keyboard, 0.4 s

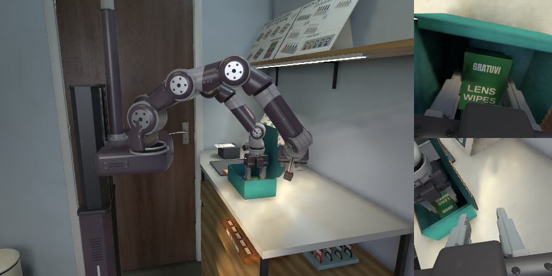R 305 302 936, 17 57 80, 98 1 -21, 39. L 210 436 1096, -1 100 1, -98 -1 -22, 56. Base. Camera 1363, 0 22 98, 100 0 0

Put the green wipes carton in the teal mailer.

L> f1 z16
